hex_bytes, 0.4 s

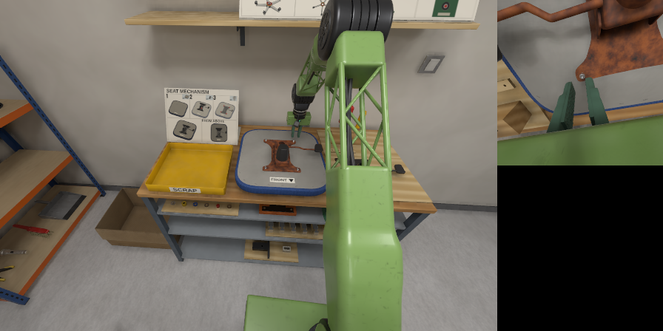R 249 640 892, 1 100 1, -100 1 6, 20. Base. Camera 1534, 0 69 72, 100 0 0

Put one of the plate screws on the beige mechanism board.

82982B83E7EE7F77FFCE5800800800
